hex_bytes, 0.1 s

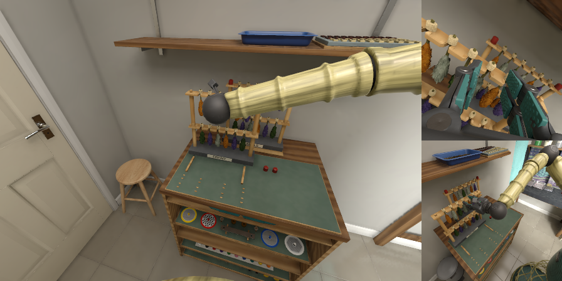R 71 264 644, 23 24 94, 95 -28 -16, 42. Camera 649, 0 60 80, 100 0 0

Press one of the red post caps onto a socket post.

7B78037FD81B78374BA00
